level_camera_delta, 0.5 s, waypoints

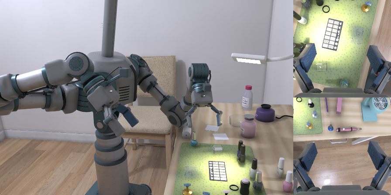R -61 314 648, 59 73 -34, -27 -21 -94, 96. L 193 437 897, 1 79 -61, -100 0 -1, 96. Base. Camera 1342, -2 33 94, 100 5 0

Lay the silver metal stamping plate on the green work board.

R500500500500500500500 L492499515499497500500 B500500500
